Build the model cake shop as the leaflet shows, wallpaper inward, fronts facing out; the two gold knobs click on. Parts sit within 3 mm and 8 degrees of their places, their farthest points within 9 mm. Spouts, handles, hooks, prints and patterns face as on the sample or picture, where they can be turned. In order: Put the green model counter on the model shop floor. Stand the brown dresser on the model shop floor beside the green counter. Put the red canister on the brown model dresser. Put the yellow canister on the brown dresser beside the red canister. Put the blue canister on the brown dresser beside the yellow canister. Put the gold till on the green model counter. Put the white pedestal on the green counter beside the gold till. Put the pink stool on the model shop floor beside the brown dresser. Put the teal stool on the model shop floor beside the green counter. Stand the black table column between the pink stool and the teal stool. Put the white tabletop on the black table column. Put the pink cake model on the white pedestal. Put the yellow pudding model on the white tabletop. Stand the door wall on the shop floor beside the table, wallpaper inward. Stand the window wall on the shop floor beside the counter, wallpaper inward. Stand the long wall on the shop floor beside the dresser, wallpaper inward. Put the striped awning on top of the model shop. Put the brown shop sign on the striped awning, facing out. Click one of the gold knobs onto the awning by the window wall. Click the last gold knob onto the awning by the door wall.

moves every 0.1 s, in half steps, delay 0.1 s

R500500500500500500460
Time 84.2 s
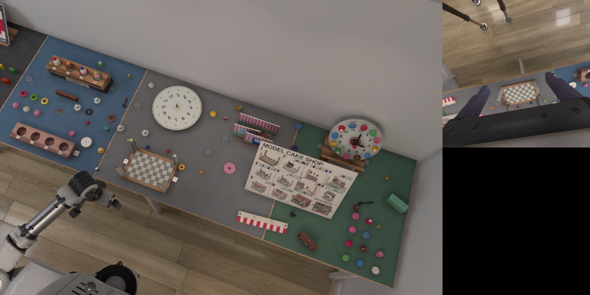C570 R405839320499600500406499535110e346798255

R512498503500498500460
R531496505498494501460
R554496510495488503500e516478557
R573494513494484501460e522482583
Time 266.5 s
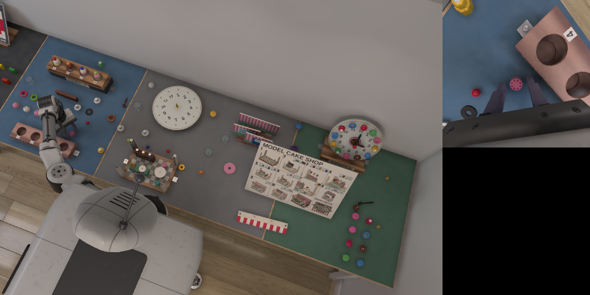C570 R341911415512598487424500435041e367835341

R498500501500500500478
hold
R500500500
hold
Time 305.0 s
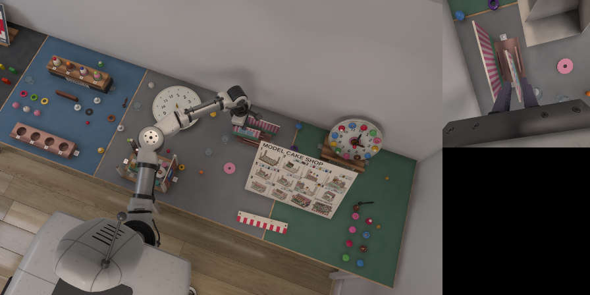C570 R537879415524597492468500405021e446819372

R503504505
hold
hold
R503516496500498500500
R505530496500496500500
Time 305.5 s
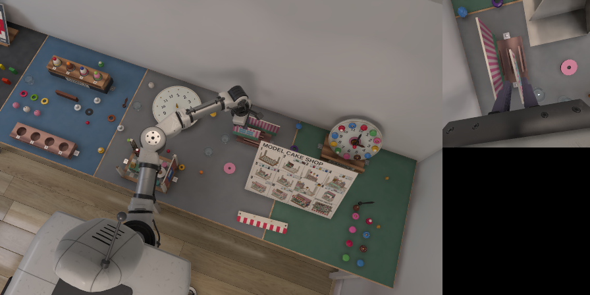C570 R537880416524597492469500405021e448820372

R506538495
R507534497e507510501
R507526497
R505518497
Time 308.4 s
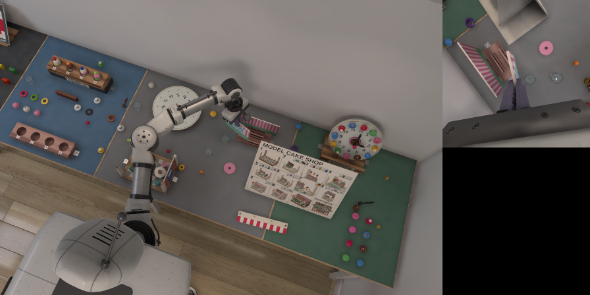C570 R527867411519597483432500427003e441815372

R464484488500538500500e481490498
R462486489500538500500e482492500
R462488489500540500500e482496500
R462488489498540501500e480494496
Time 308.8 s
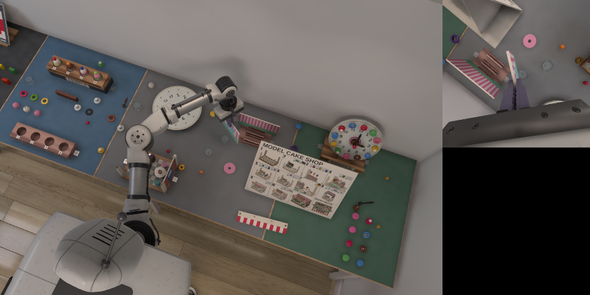C570 R519864409513597480415501448003e437813371

R461488487498538501500e481496498
R462488489500538500500
R460490490500538500500
R460492490500540500500
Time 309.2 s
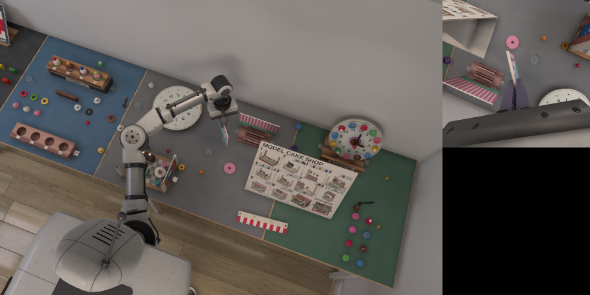C570 R511861406507597477403501474003e432812371

R462492489500540500500
R462490489500538500500
R462490489499538503500e480492494
R460492490499538503500e479486492
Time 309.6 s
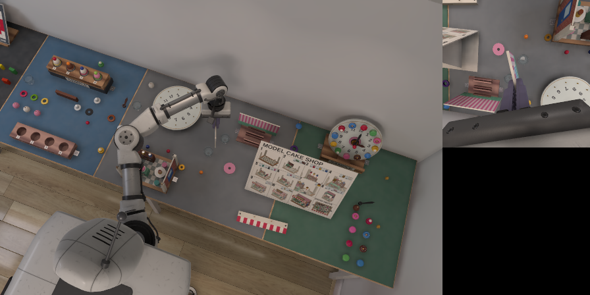C570 R502859404500597476400501503003e428813370

R460492490500540500500e476482491
R461492492500540500500e474472488
R461492492500538500500e477474489
R461492492500538500500e475484489
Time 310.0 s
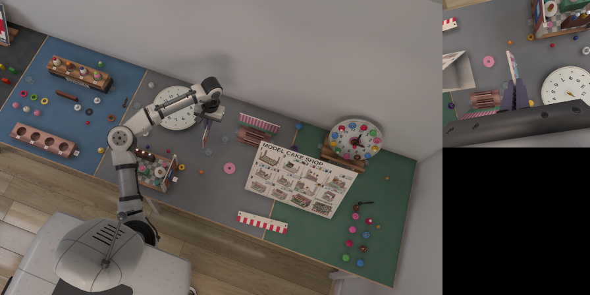C570 R494858402493597477405500531003e423809368

R460494490500538500500
R461492492500538500500
R461494492500538500500
R463494491500540500500
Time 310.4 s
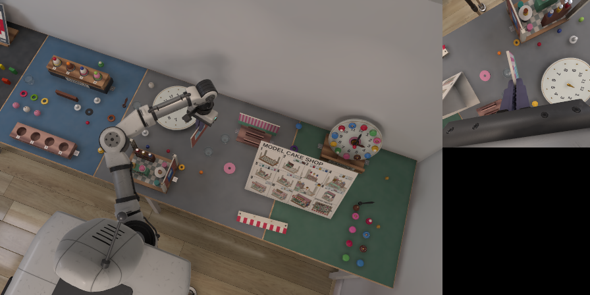C570 R486856400487597481417500556003e417807366

R463494491499540503500e474484486
R463494491499538503500e475464479
R461494492500538500500e470468479
R461494492500538500500e467486482
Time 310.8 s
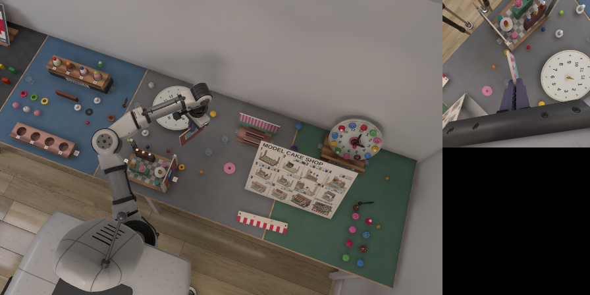C570 R478855398481597485437500577003e411803363

R462494494500538500500e466496485
R464496493500538500500e466498483
R463496491500540500500e466500483
R463496491500540500500e465502481
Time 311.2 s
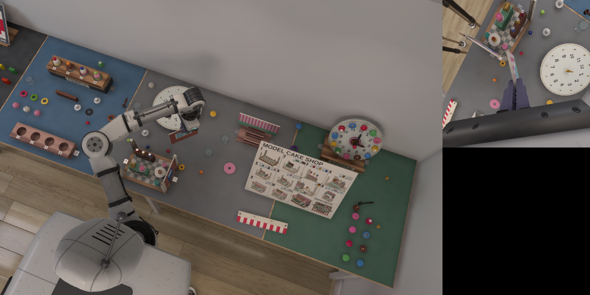C570 R470854397478597491460500592003e404801359

R462496494498538501500e465502481
R462496494498538501500e464502479
R464496493500538500500e463502478
R464496490500538500500e462502476
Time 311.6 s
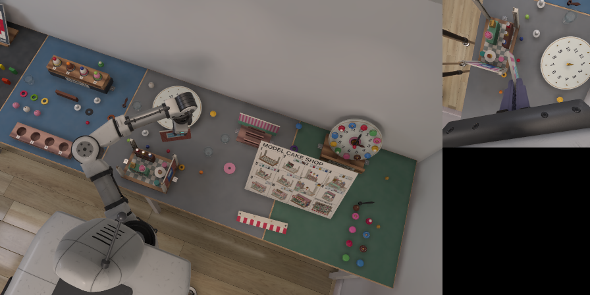C570 R462853395476597497488500599003e397802355

R463496491500538500500
R464496493500540500500
R464498493500540500500
R464496493500538500500
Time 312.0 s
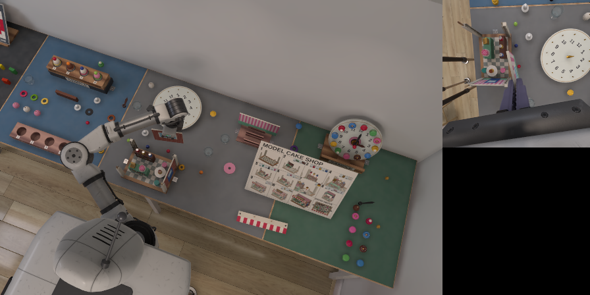C570 R454853393476597505517499599003e389803350

R464498493500538500500
R464498493500538500500e462502465
R464498493500538500500e465476454
R464496490500538500500e466476452
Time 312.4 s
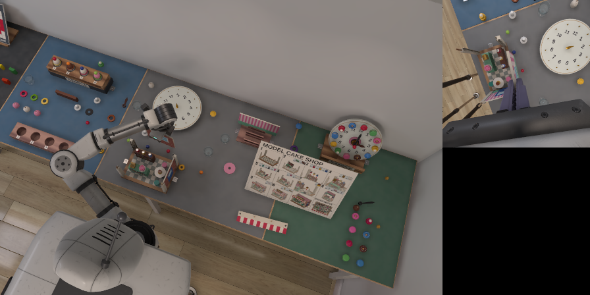C570 R447852392479597511544499590003e380805344

R464496490500540500500e464496457
R464498493500540500500
R464498493500538500500
R465498492500538500500
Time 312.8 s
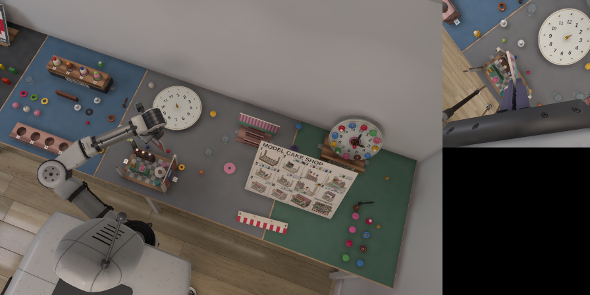C570 R439851390482597517567499574003e373803335

R465498492500538500500
R465500492500538500500e470520459
R464500490500540500500
R467498491500538500500
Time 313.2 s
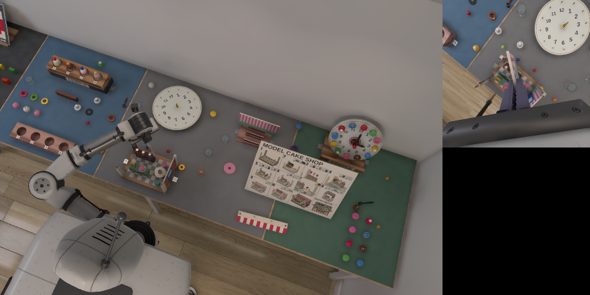C570 R432851388488597521585499553003e366808326

R480498494500522500500
R493500499501508502500
hold
hold
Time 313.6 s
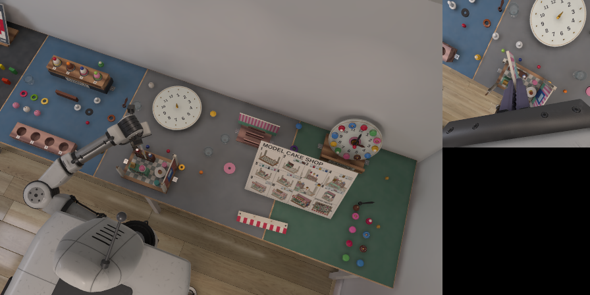C570 R427851387491597524593499537003e362812321

R485500496500516500500
R472500491500532500500
R464500490499538498500e475528456
R464500490500538500500e478526457
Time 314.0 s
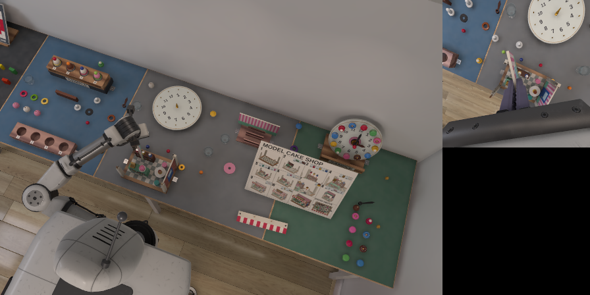C570 R425851386493597525597500526003e360814318

R464500490500538500500e481526458
R466502489500540500500
R466502489500540500500
R467502491500538500500
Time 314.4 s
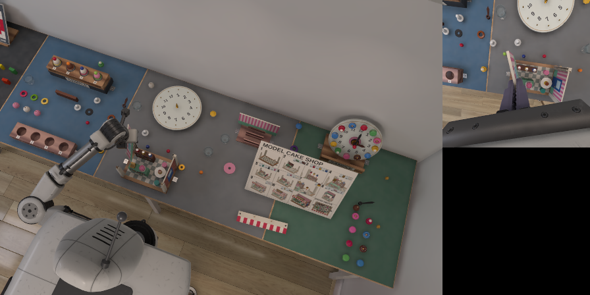C570 R417851384500597525600500498003e356820309

R470504492500534500500
R474504492500530500500
R479506492500524500500e493514477
R484506494500516500500
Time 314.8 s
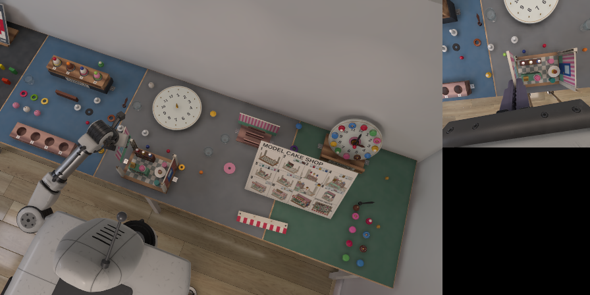C570 R411852382507597525596500473003e354827303

hold
hold
hold
R501502502496502502500
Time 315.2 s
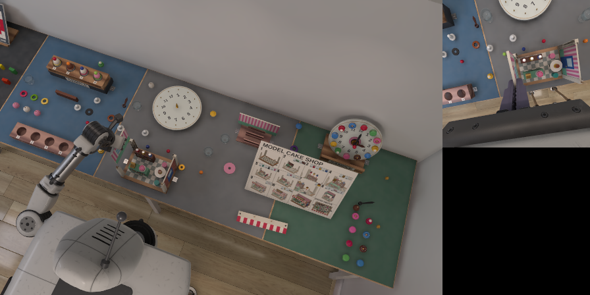C570 R409853381508597524594500467003e353828301

R502504504491502504500
R503508505487500506500
R502510504
R500510500
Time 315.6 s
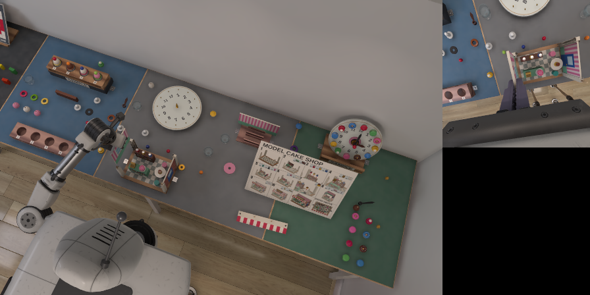C570 R409853382506598519594501466003e354826304

R499510498
R500510500
R500512500
R500512500
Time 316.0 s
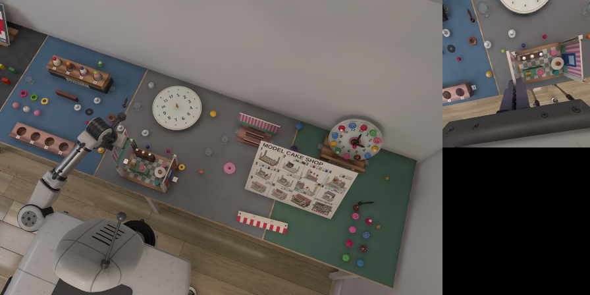C570 R409856382506598518594501466003e354827305

R500512500
R500510500
R500510500
R500510500
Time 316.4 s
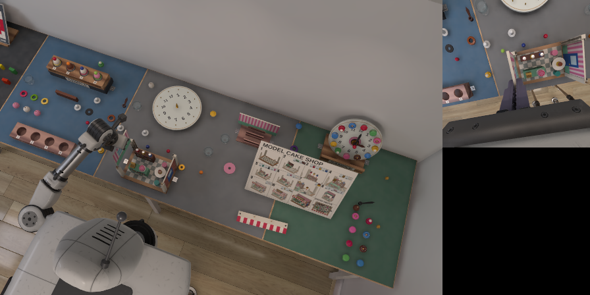C570 R409858382506598518594501466003e354828305

R500508500
R501506502
R502504504
R502504504
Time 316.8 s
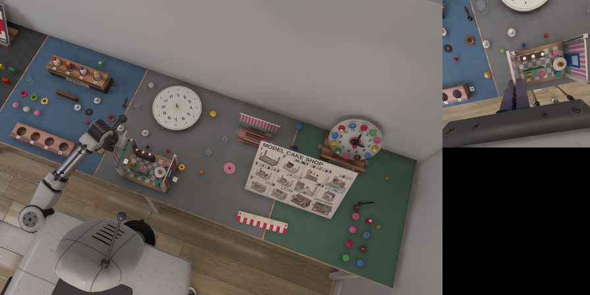C570 R409860382506598518594501466003e354830304

R501506502
R500510500
R500510500504500498500e498504490
R499510498
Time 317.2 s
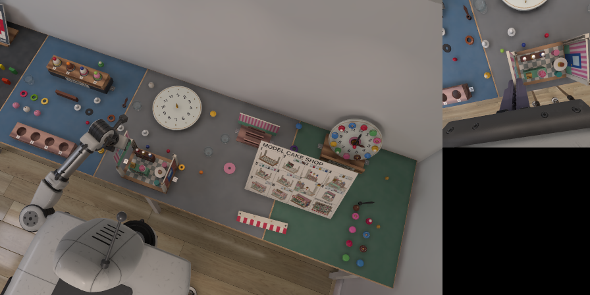C570 R410861382505598517594501466003e354830305

R498510496506500499500
R498510496508500498500
R497510495507500497500
R498508496505500497500
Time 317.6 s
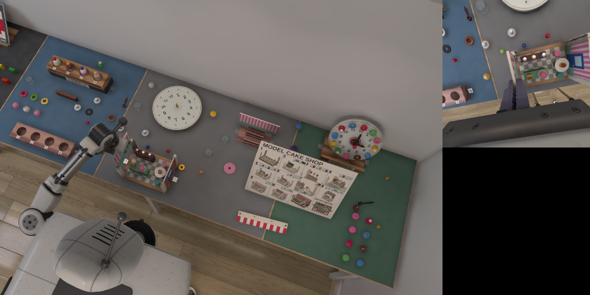C570 R409863382506598521594501466003e353832302

R499506498
hold
hold
hold
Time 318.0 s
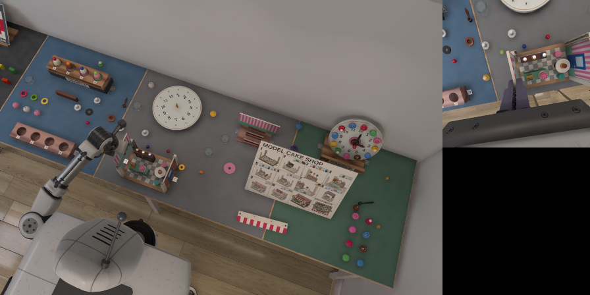C570 R409864381508597523594501466003e353834299

hold
hold
R499500498
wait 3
R498510501
R498522501
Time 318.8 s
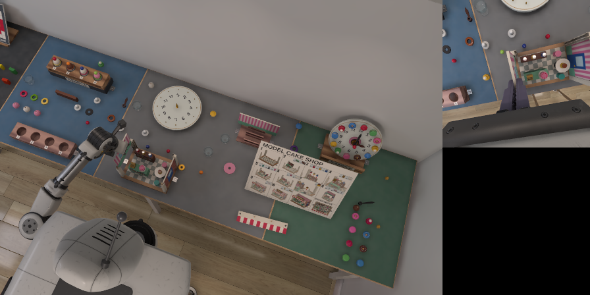C570 R409864381507597523594501466003e353834299

R500536500
R500544500
R500552500502500499500
R500554500e500526485
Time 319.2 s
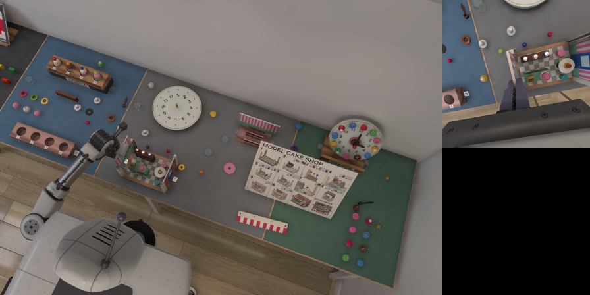C570 R409871381507597523594501466003e353838298

R500550500
R500544500
R500534500
R500524500
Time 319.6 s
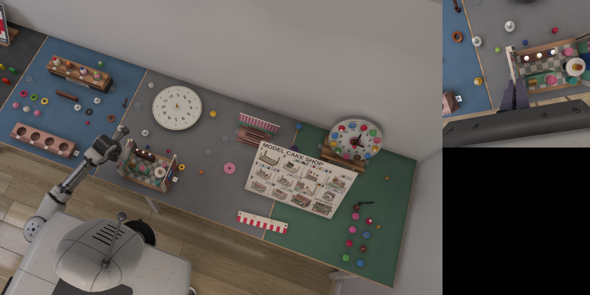C570 R409881381508597524594501466003e353844296

R500512500
hold
hold
hold
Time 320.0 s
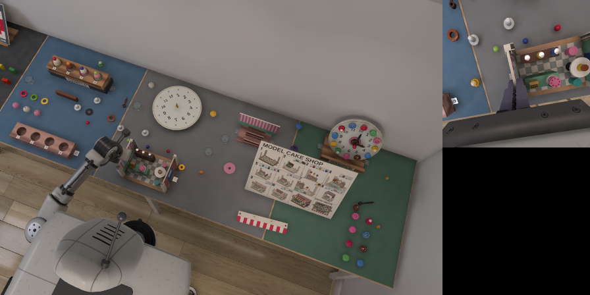C570 R409885381508597524594501466003e354846295

R500500500
R500504500
R500508500
R500510500
R500512500
R500512500
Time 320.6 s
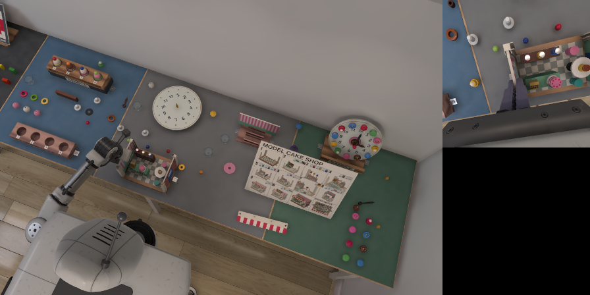C570 R409886381508597524594501466003e354846295

R500500500
hold
hold
hold
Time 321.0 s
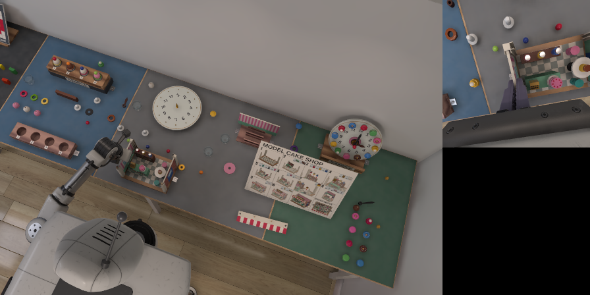C570 R409886381508597524594501466003e354847295

hold
hold
R498500501500500500512
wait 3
R500498500
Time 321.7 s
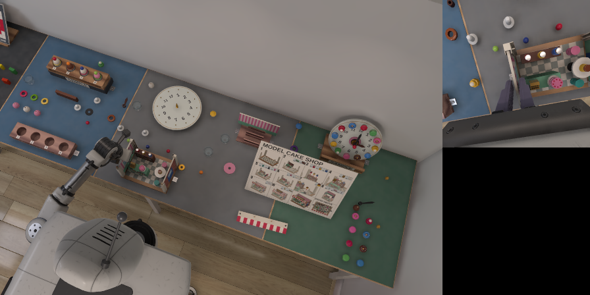C570 R409886381508597524594501466015e354847295

R502484499
R502464499
R510460502500492500500
R519468507502480499500
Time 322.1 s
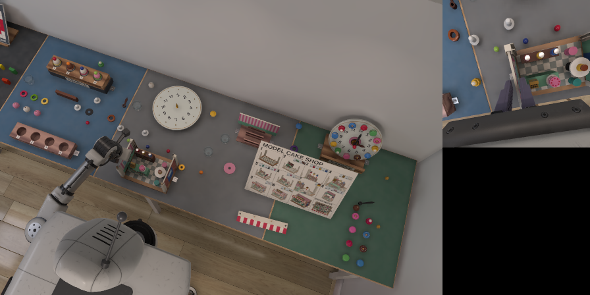C570 R409883381508597524594501466015e353845296

R529482511502470499500
R537490514502464499500
R540494514500462500500
R540496514500460500506
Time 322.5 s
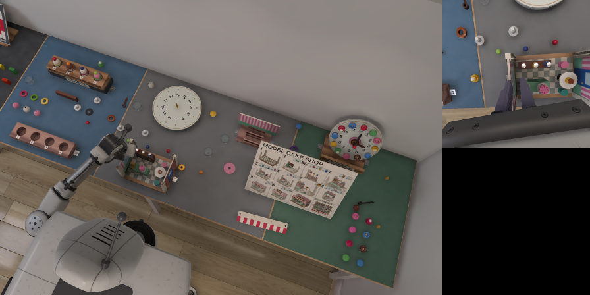C570 R415878383504596526599500485015e354842303

R540496514502460499500e513486551
R539496513502460499500e516482552
R539498513503462501500
R539498513503462501500
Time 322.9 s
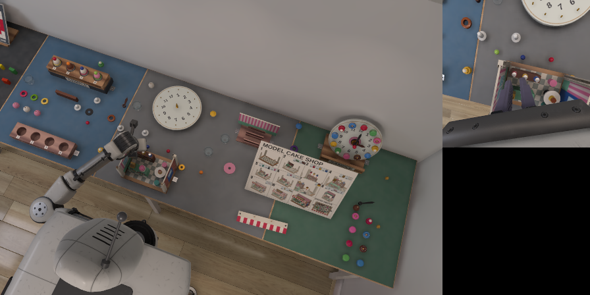C570 R423877386497596527599499514016e357839314

R539498513500460500500
R539498513500460500500e531476561
R539498513503460501500
R539498513503460501500e530454554
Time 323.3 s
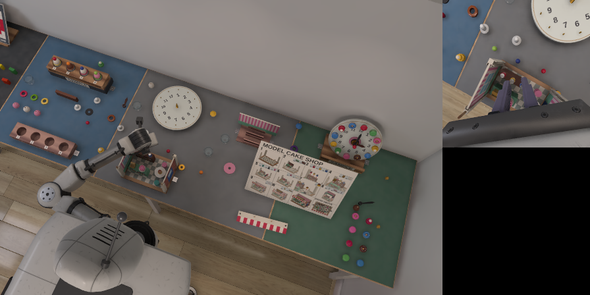C570 R431877389489596526591499541021e363836326

R539498513502460499500e532438549
R539496513501460502500e537438551
R538498511501460502500e544460552
R540498510500462500500e543456546
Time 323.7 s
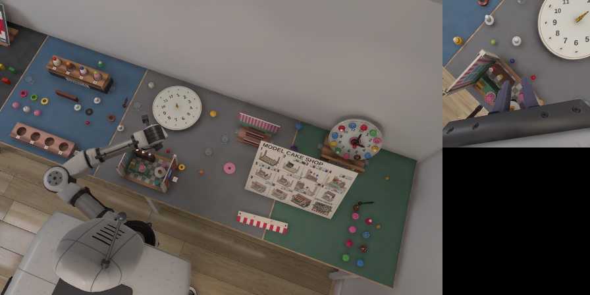C570 R439877391482596523576499565021e370826338

R540498510502462499500e544458541
R539496513503460501500e547476544
R541498512501460502500e551472543
R541500512500460500500e553462537
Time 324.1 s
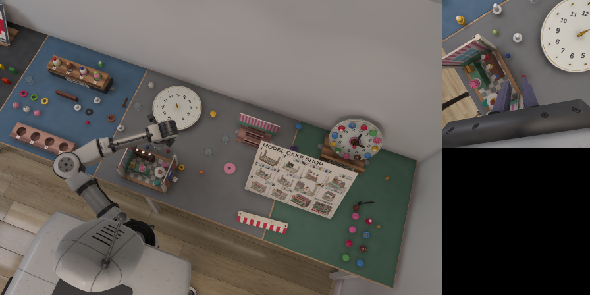C570 R447876394476595517554499584021e380818347

R540498510501462502500e552472535
R540498510501462502500e550494536
R542500509501462502500e548494533
R542500509500460500500e552474526
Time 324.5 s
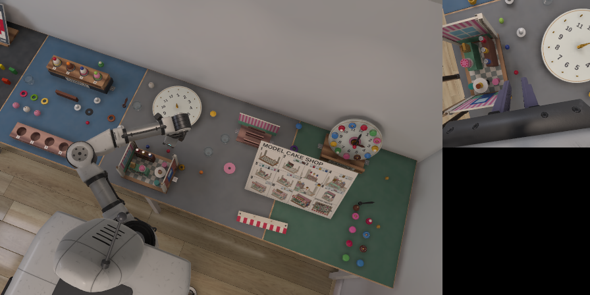C570 R456876396471595509528499596021e391813355

R542498509500460500500e553472524
R541498512501460502500e551488525
R540500510501462502500e547504525
R542500509500462500500e546506523
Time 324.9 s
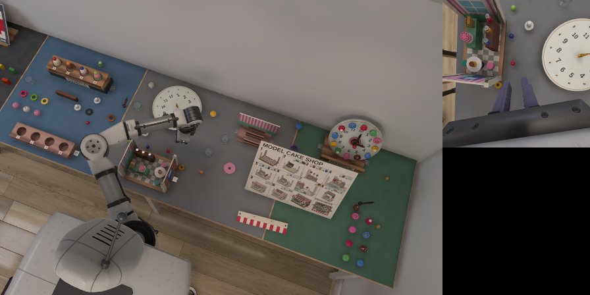C570 R464876398469595500500499600021e402809361

R542500509500462500500
R542500509500462500500
R543500511501460502500
R544500510499460503500
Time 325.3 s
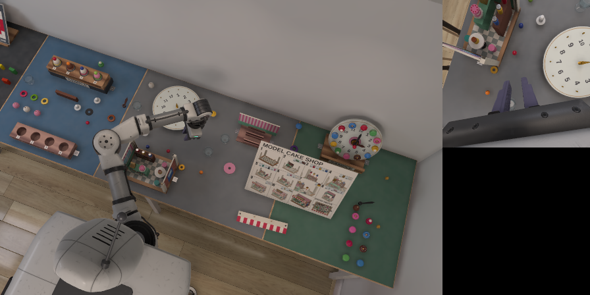C570 R473876400469595491472500596021e411811365

R544500508498462501500
R544502508500462500500e541506512
R543500511500460500500e543502511
R543500511500460500500
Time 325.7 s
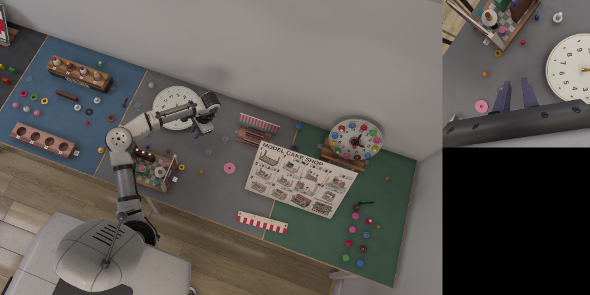C570 R482876402472594482446500584021e421814369

R544500510500462500500
R544500510498462501500
R544500510498462501500
R544502510498460501500
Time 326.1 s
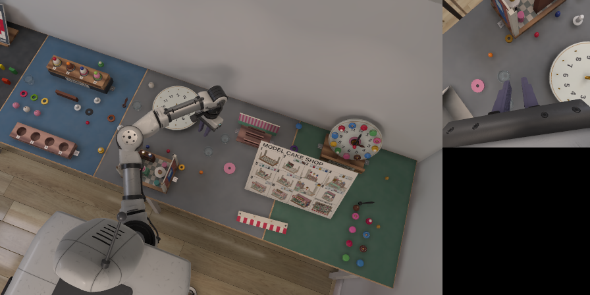C570 R491876405478594474424500565021e430815371

R544500510500460500500e537504505
R544500510500460500500
R545500512500462500500
R545502512498462501500
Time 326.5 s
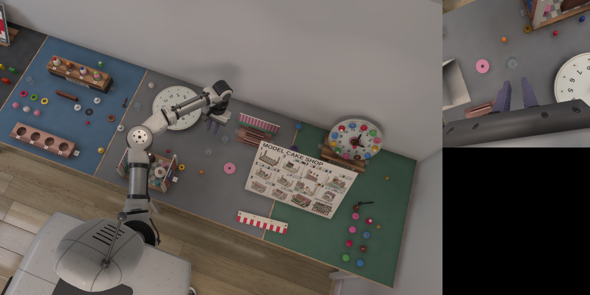C570 R501876407486594468409500541021e438817372

R545502512498462501500
R545502512500460500500
R545500512500460500500e530502499
R545500512499460498500
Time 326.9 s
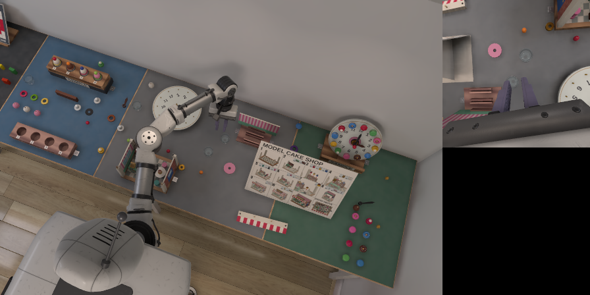C570 R510876409495593464401500513021e445820372

R545500512499462498500
R545502512499462498500
R546502514500462500500
R546502514498460501500
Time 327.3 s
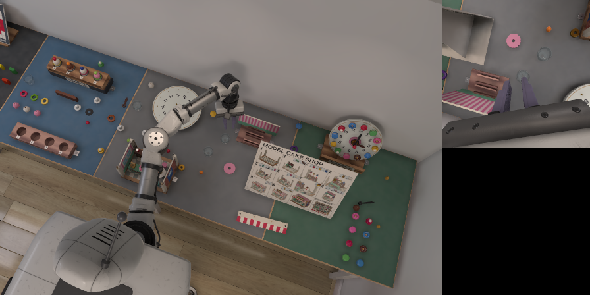C570 R520877412506593463401500485021e451821372

R546500514497460499500
R544502515499462498500
R529502511500474500500
R513500505
